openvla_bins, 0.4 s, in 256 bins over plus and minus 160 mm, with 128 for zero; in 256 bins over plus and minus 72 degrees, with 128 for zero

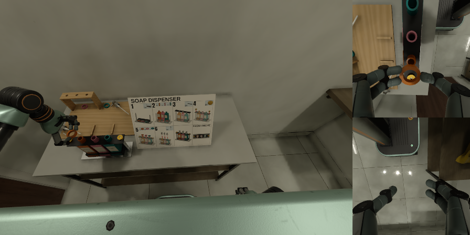R 299 391 614, 0 56 83, -5 -83 56, 59, tips 0 -39 145, 12 38 146, -12 38 146. L -455 76 600, 0 55 84, 2 84 -55, 32, tips 0 24 129, 12 -25 130, -12 -25 130. Base. Camera 1546, -1 -56 -83

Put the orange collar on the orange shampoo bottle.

125 127 128 128 128 128 122 128 128 128 128 128 128 128 128 128 125 128 130 128 128 128 35 128 128 128 128 128 128 128 128 128 129 129 128
